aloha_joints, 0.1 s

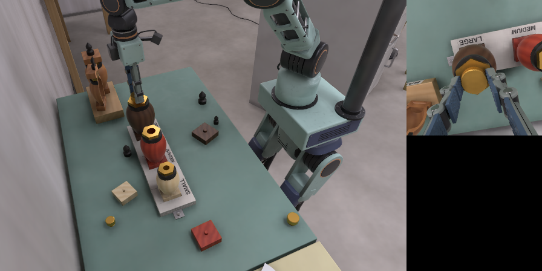R joints -28 38 -65 92 36 73 132, 514 -140 1091, 0 0 -100, -7 100 0, 39. Torso joints 400. Base. Camera 633 652 1673, -28 -65 -70, -92 40 0
[-0.484, 0.671, -1.136, 1.611, 0.631, 1.273, 2.312, 0.28, 0.400, 0.000, 0.000, 0.000]

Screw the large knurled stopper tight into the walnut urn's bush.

[-0.461, 0.650, -1.095, 1.615, 0.611, 1.257, 2.175, 0.35, 0.400, 0.000, 0.000, 0.000]
